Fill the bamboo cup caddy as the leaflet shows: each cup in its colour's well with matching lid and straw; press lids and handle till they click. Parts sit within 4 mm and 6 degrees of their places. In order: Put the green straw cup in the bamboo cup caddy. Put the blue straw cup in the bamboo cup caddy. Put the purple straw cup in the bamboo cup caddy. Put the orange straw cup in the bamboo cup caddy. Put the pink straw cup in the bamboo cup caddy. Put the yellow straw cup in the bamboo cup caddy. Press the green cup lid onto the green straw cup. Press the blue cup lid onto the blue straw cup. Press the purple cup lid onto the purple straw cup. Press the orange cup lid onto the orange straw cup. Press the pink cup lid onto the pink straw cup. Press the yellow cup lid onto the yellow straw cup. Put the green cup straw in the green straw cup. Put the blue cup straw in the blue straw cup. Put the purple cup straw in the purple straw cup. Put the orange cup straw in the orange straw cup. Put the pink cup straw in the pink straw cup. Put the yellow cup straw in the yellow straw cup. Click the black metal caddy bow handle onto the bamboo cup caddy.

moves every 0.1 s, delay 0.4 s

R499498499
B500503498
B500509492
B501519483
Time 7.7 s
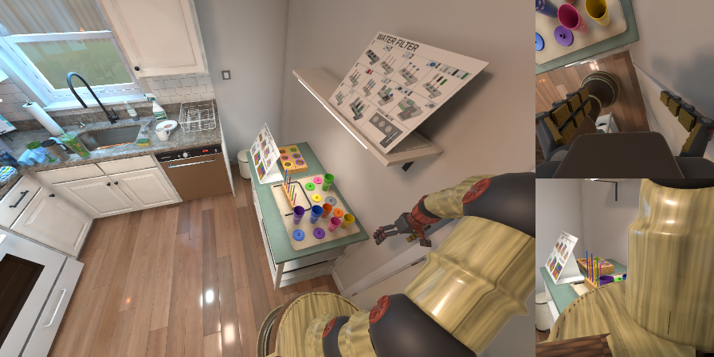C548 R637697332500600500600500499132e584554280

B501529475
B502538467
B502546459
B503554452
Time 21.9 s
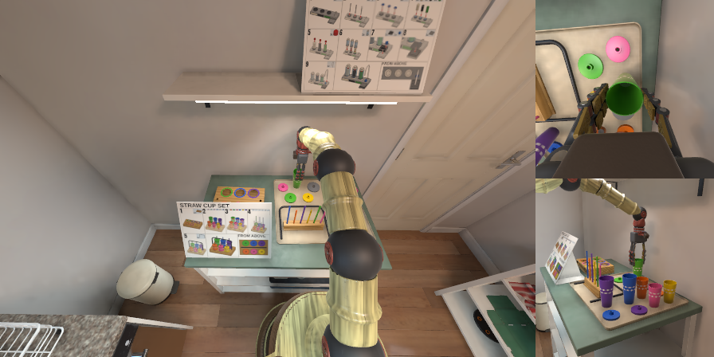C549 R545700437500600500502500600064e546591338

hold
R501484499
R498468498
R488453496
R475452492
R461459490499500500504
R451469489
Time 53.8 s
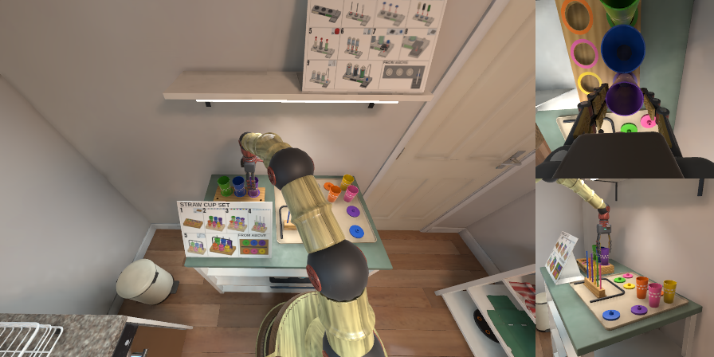C549 R477693413500600500504500600064e514579324

R501498499500500500519
hold
hold
hold
hold
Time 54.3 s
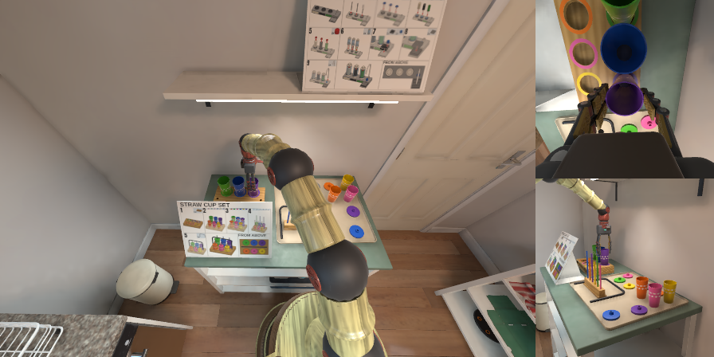C549 R477694413500600500504500600064e514580324

hold
hold
hold
hold
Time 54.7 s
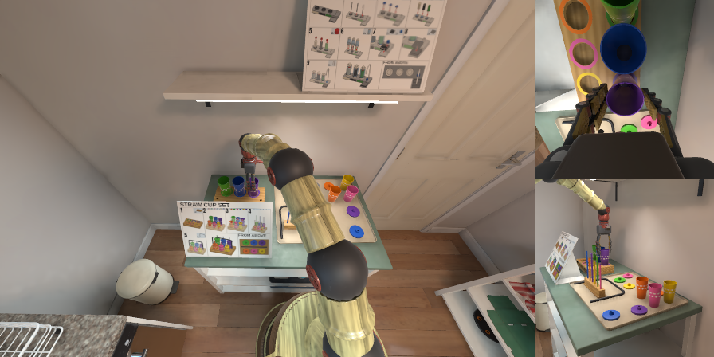C549 R477694413500600500504500600071e514580324

hold
R501483499
R503467499500500500497
R510453499
R521454496
R537461496
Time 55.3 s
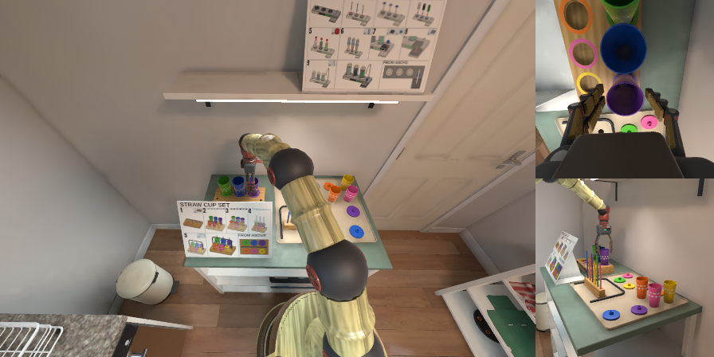C549 R477693413500600500504500600083e514580324

R549473496
R558485496
R560493496
R560499496
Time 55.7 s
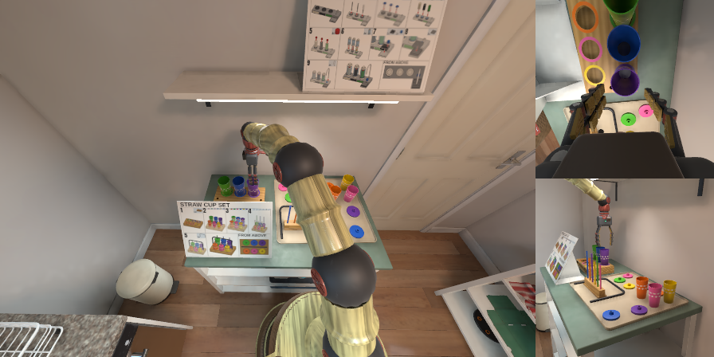C549 R482677413500600500504500600080e517572320

R560502497
R560505497
R560508497
R559510497
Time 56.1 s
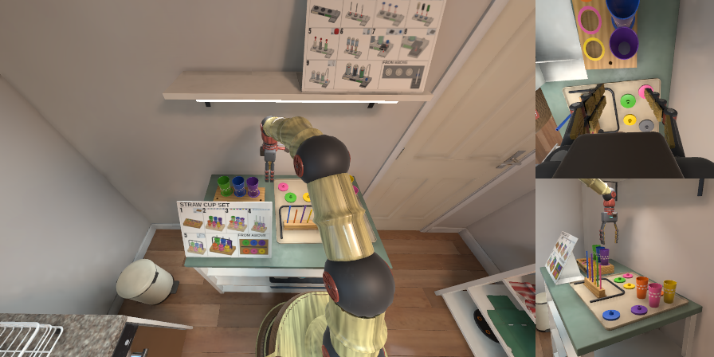C549 R504672412500600500504500600080e527565316

R559511498
R559512498
R559512498
R559513498
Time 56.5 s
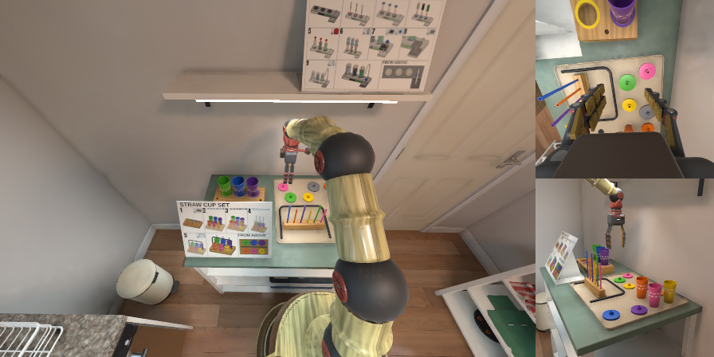C549 R530676411500600500504500600080e540563315

R559513498
R559514497
R558513498
R557512498
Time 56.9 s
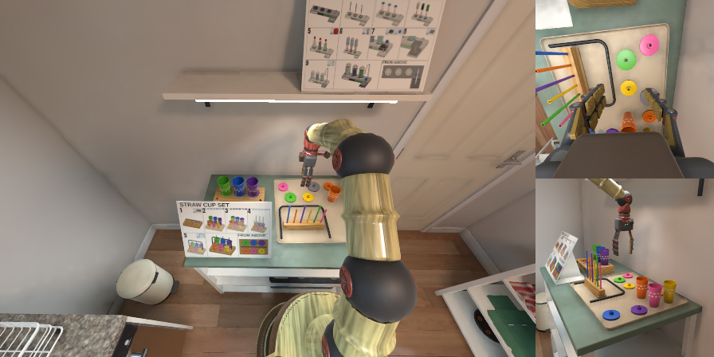C549 R553681411500600500504500600080e550564316

R555512497
R549510496
R542507496
R531504497
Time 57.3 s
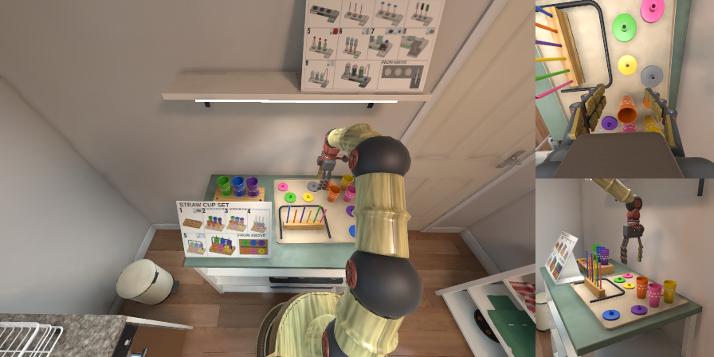C549 R573686410500600500504500600080e558567318

R522503498
R511501499
hold
hold
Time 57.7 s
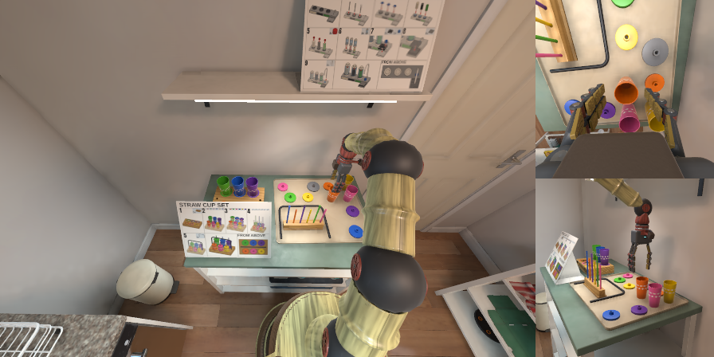C549 R593691409500600500504500600080e568572320

hold
hold
R499498498
R498498498
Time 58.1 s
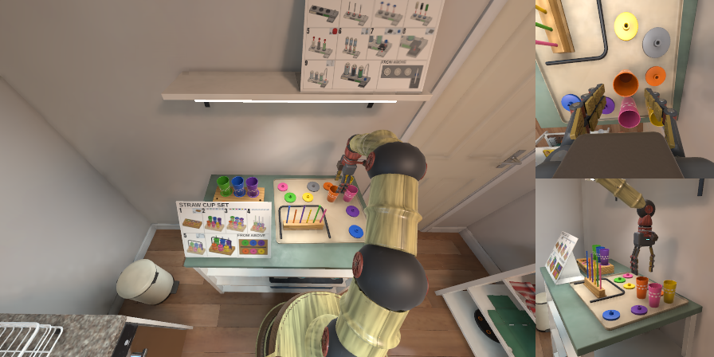C549 R597692409500600500504500600080e570572320

hold
R498498499
hold
hold
hold
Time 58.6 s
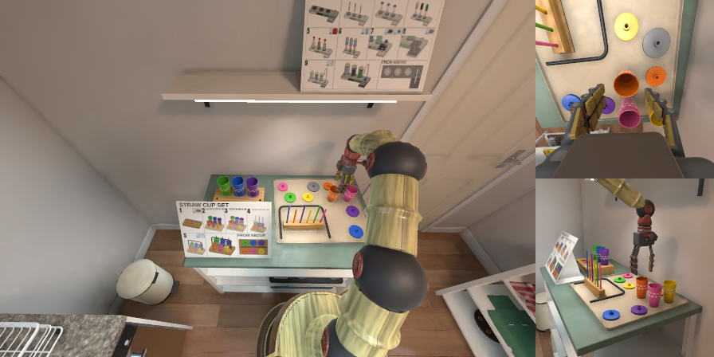C549 R596692409500600500504500600080e570572320

R497509500
R496521502
R496531502
R498529502
R498524498
R499516498
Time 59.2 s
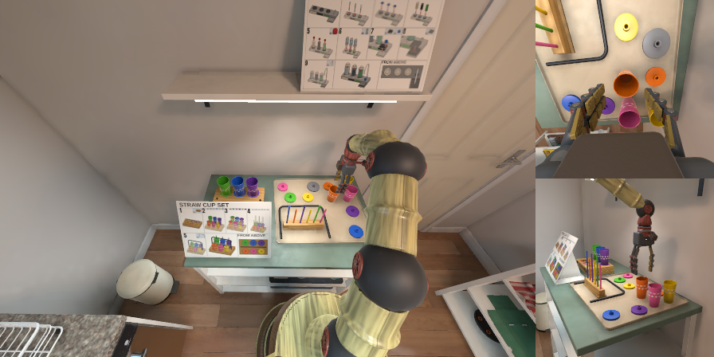C549 R596693410500600500505500600080e570573321

R499507498
hold
hold
R499498499500500500472
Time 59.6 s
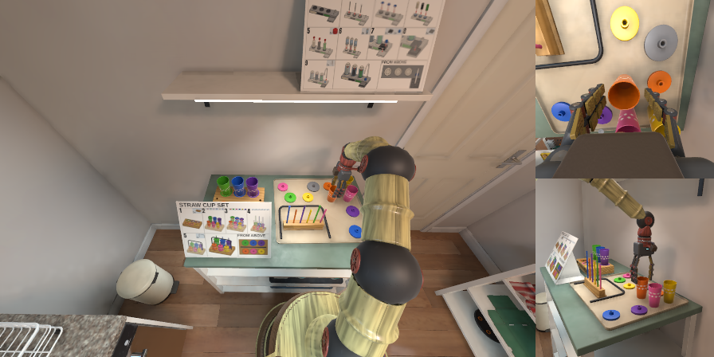C549 R595705410500600500504500600080e570579324

hold
hold
hold
hold
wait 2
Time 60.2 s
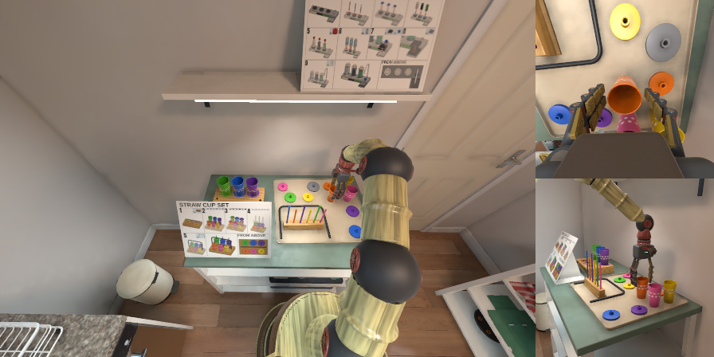C549 R595707410500600500504500600080e570580325

hold
hold
hold
R500499499500500500492
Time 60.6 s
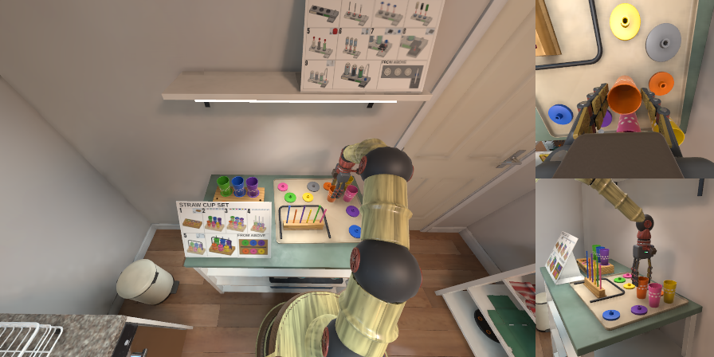C549 R595707410500600500504500600061e570580325

hold
hold
hold
hold
hold
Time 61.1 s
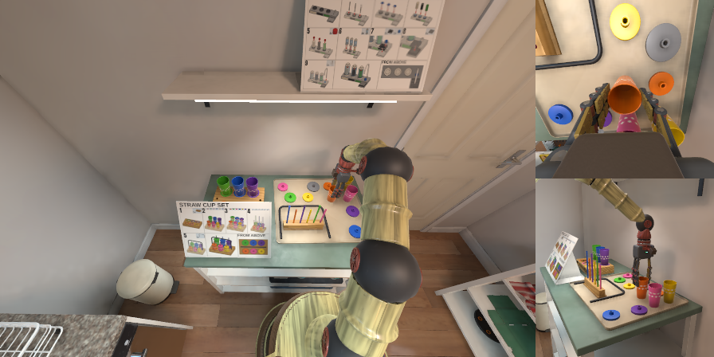C549 R595707410500600500504500600058e571580325

R499484498
R497469497
R489453495
R478451490
R465454487
R456462485
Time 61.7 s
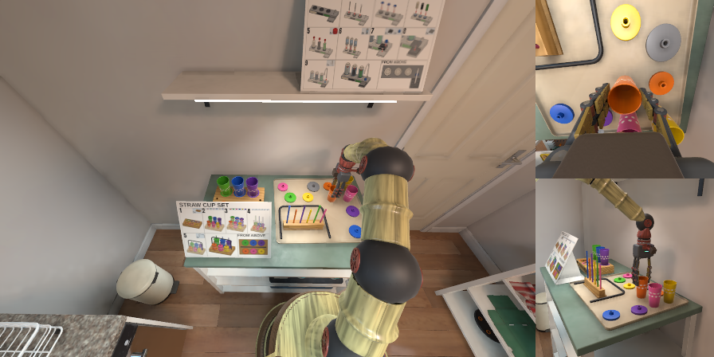C549 R595702410500600500505500600058e570577323

R450471484
R447475485
R446480485
R445482487
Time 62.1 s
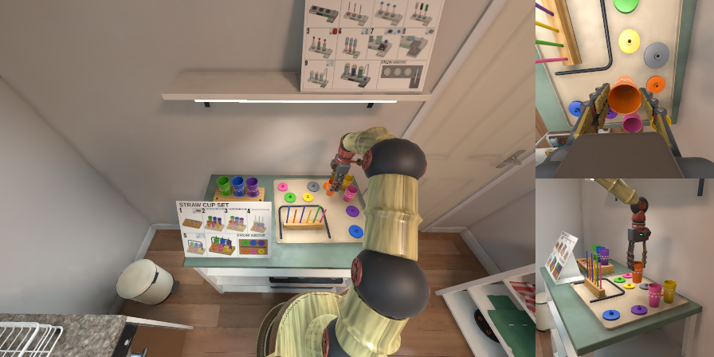C549 R585687407500600500504500600058e565568317

R444486487
R443488488
R442490488
R442491490
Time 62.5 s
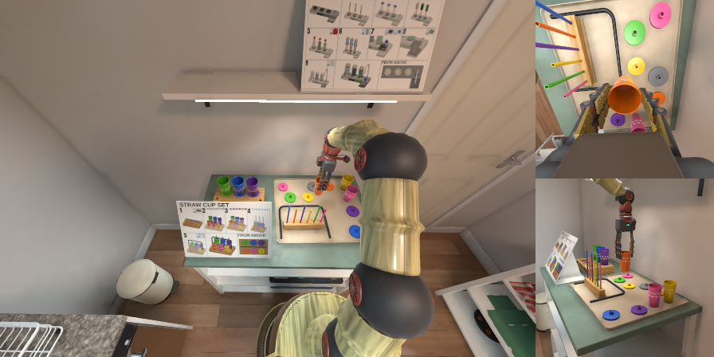C549 R565678401501600500505500600058e555559309

R443493490
R443494491
R443496492
R443497493
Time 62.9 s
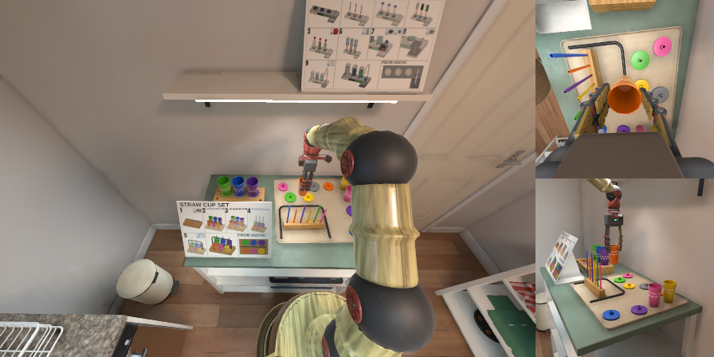C548 R542673397501600500505500600058e546555304

R443499493
R443500493
R443501494
R443502494
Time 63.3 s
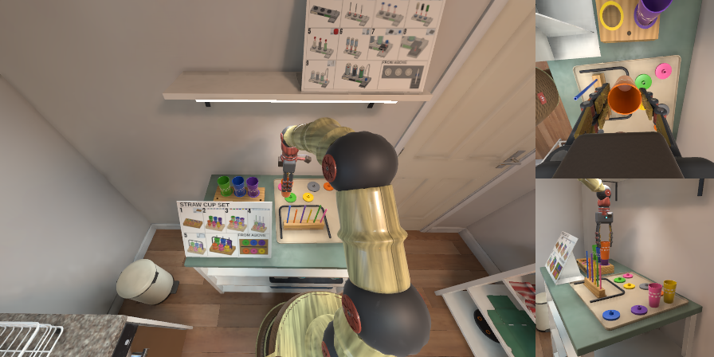C548 R519672394501600500505500600058e537554302

R443504495
R443506496501500501500
R443509496
R444510497
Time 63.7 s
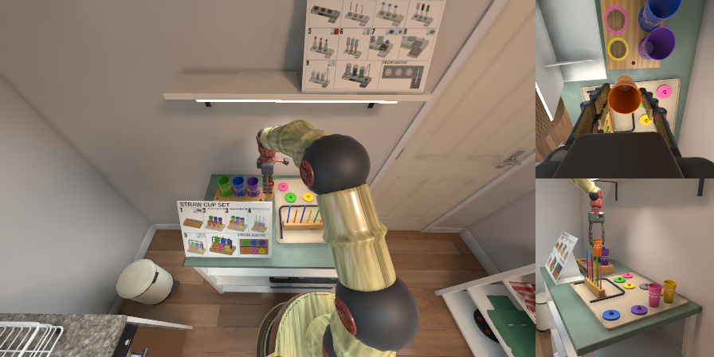C548 R496673391501600499505500600058e528555302

R444511497
R445513498
R447516498
R450518499
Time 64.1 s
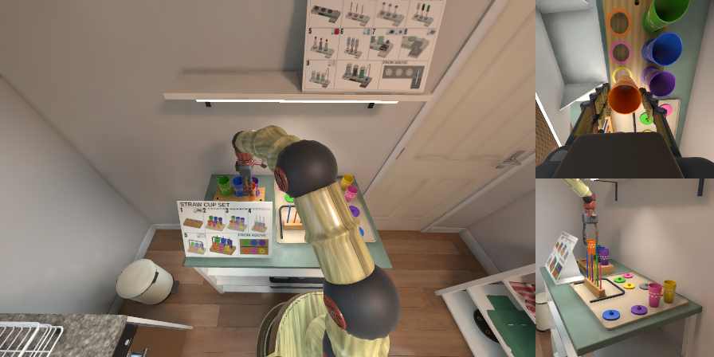C548 R470677390501600500505500600058e514561306

R456518499
R464516499
R475513499
R483509499
